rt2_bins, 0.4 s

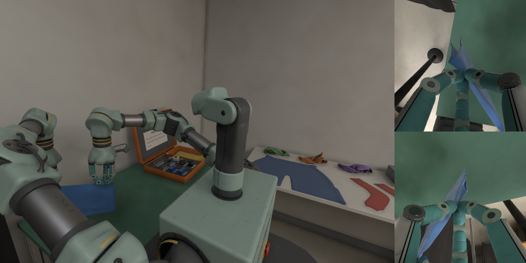R 511 -1 233, 4 5 -100, -71 70 0, 0, tips 0 -14 145, 6 1 147, -4 1 147. L 638 127 233, 5 5 -100, 71 -70 1, 2, tips 0 16 144, 4 1 147, -6 1 147. Base. Camera -87 343 622, 48 -83 -28, -86 -51 4

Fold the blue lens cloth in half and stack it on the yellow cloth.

0 128 126 128 129 128 126 237 128 128 128 128 128 128 128 128 128 128 126 128 129 128 128 229 128 128 128 128 128 128 128 128 128 126 79 123
